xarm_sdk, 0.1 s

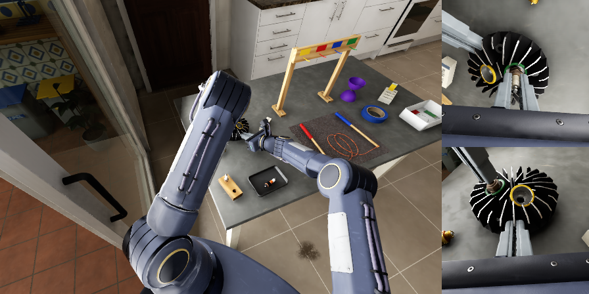R 638 263 830, 31 83 -47, 94 -35 0, 3. L 629 347 875, 30 -10 -95, -38 90 -21, 10. Camera 46 34 1531, 54 32 -78, 51 -86 -1
right.set_servo_cartesian([638.4, 262.6, 829.6, -179.6, -62.1, 69.4])
right.set_gripper_position(21)
left.set_servo_cartesian([628.6, 347.0, 874.8, -167.5, 13.4, -154.4])
left.set_gripper_position(79)

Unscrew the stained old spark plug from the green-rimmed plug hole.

right.set_servo_cartesian([638.4, 262.5, 829.8, -179.7, -62.1, 69.4])
right.set_gripper_position(0)
left.set_servo_cartesian([628.4, 346.4, 874.7, -162.9, 5.5, -125.2])
left.set_gripper_position(1)
